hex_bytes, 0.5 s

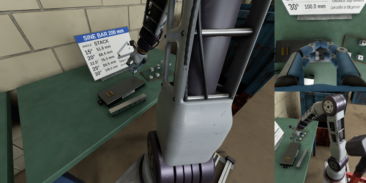R -28 336 601, -34 86 39, 74 -1 67, 0, tips 18 -6 146, 18 7 146, -18 17 147, -18 -19 147. Camera 480, 0 67 75, 100 0 0

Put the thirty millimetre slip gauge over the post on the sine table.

84B810883800800800FFF800800800800800800800800800800800800
